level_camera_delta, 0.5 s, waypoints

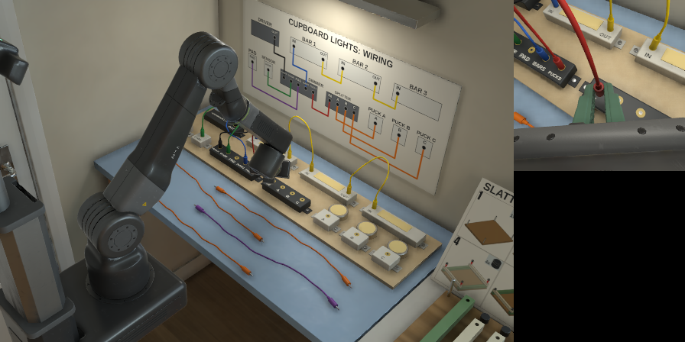R 65 1136 1458, 13 69 71, 98 0 -17, 12. Camera 1233, 1 61 79, 100 -1 0

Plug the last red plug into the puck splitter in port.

R502518520500500500488
